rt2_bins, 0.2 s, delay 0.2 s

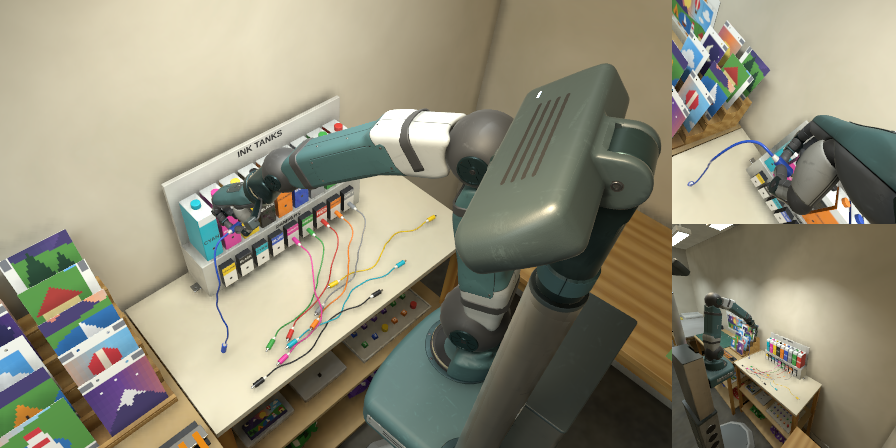R 532 133 384, 4 4 -100, 98 19 4, 0, tips 18 34 107, 19 54 110, 6 45 63. Base. Camera -111 531 1197, 46 -50 -74, -73 -68 1

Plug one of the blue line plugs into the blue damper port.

0 129 134 124 128 128 130 255 127 123 132 126 132 134 128 129 127 128 128 128
